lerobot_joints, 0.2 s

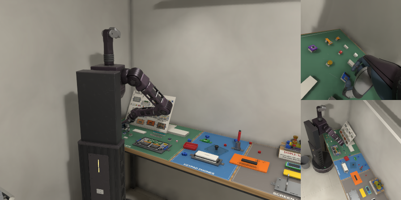R joints 29 39 -83 110 30 -38 6, 302 -2 10, 1 3 -100, 33 94 3, 17, tips 14 19 91, 14 60 91, 6 37 63, -8 34 56, -18 33 50. Torso joints 789. Base. Camera -1351 -612 754, 94 23 -27, 24 -97 1
{"j1.pos": 28.8, "j2.pos": 39.4, "j3.pos": -82.7, "j4.pos": 110.0, "j5.pos": 30.1, "j6.pos": -38.3, "j7.pos": 6.2, "grip.pos": 21, "thumb_x.pos": 13.7, "thumb_y.pos": 19.2, "thumb_z.pos": 90.8, "index_x.pos": 13.8, "index_y.pos": 60.3, "index_z.pos": 91.4, "middle_x.pos": 5.7, "middle_y.pos": 37.1, "middle_z.pos": 62.5, "ring_x.pos": -8.4, "ring_y.pos": 33.7, "ring_z.pos": 55.5, "little_x.pos": -18.1, "little_y.pos": 32.9, "little_z.pos": 49.8, "t1.pos": 788.5, "forward.pos": 0.0, "left.pos": 0.0, "turn_left.pos": 0.0}

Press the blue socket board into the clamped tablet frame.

{"j1.pos": 28.5, "j2.pos": 38.8, "j3.pos": -83.2, "j4.pos": 108.2, "j5.pos": 30.3, "j6.pos": -36.6, "j7.pos": 5.3, "grip.pos": 21, "thumb_x.pos": 13.7, "thumb_y.pos": 19.1, "thumb_z.pos": 90.8, "index_x.pos": 13.8, "index_y.pos": 60.3, "index_z.pos": 91.4, "middle_x.pos": 5.7, "middle_y.pos": 37.1, "middle_z.pos": 62.6, "ring_x.pos": -8.4, "ring_y.pos": 33.7, "ring_z.pos": 55.6, "little_x.pos": -17.6, "little_y.pos": 32.8, "little_z.pos": 49.5, "t1.pos": 788.5, "forward.pos": 0.0, "left.pos": 0.0, "turn_left.pos": 0.0}
